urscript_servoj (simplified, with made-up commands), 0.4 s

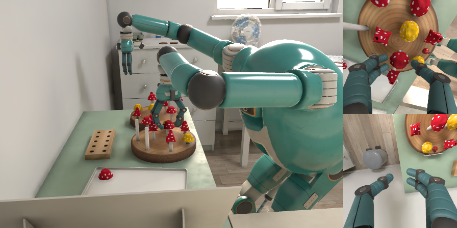R joints 107 98 -62 75 100 -104 -68, 506 -526 203, -1 0 -100, 29 96 0, 28, tips 0 -23 146, 12 22 146, -12 22 146. L joints 121 34 -70 99 -85 95 -81, 435 -52 113, 1 1 -100, -99 -11 -1, 48, tips 0 33 146, 12 -33 147, -12 -32 146. Torso joints 349. Base. Camera 677 874 528, -24 -90 -37, -96 27 -1
right: servoj([1.8593, 1.7077, -1.0880, 1.3079, 1.7388, -1.8201, -1.1788])
right: rq_move(199)
right: set_thumb([0.000, -0.023, 0.146])
right: set_index([0.012, 0.022, 0.146])
right: set_middle([-0.012, 0.022, 0.146])
left: servoj([2.1136, 0.5857, -1.2234, 1.7310, -1.4823, 1.6629, -1.4150])
left: rq_move(158)
left: set_thumb([0.000, 0.033, 0.146])
left: set_index([0.012, -0.033, 0.147])
left: set_middle([-0.012, -0.032, 0.146])
set_torso([0.349])
set_base([0.000, 0.000, 0.0000])

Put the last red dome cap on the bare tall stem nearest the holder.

right: set_thumb([0.000, -0.024, 0.146])
right: set_middle([-0.012, 0.023, 0.147])
left: servoj([2.1283, 0.5884, -1.2113, 1.7243, -1.4662, 1.6770, -1.4180])
left: rq_move(144)
left: set_thumb([0.000, 0.036, 0.146])
left: set_index([0.012, -0.036, 0.147])
left: set_middle([-0.012, -0.036, 0.146])
set_base([0.000, 0.000, 0.0001])
